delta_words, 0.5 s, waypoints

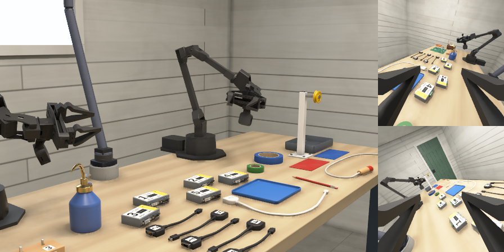R -246 200 1160, 88 5 47, 40 44 -80, 66. L 176 218 1639, -42 14 -90, -90 -14 40, 66. Camera 456, 0 18 98, 100 0 0

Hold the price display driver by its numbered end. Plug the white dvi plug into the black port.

R right 6 up 12 away 8 tipnear 8 ccw 3 tipright 5 L down 5 near 11 tipaway 2 cw 4 tipright 5
